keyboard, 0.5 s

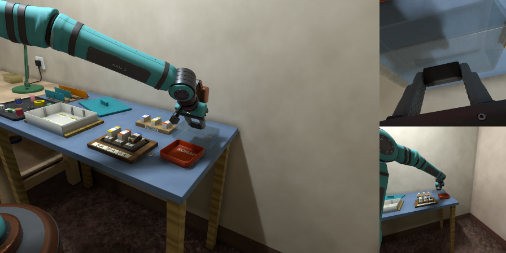R 46 354 811, 27 82 51, -89 0 47, 49. Camera 1203, 2 41 91, 100 -5 0

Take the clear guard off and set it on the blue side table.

> f1 z19
